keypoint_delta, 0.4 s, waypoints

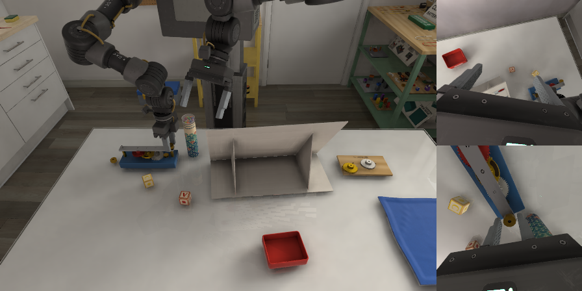R -216 668 798, 0 100 0, 29 0 96, 34. L -67 409 639, -32 81 -49, -83 0 55, 110. Base. Camera 758, -3 65 76, 100 5 0

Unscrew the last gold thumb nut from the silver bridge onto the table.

R500500501503501511497501488 L500500500 B500500500
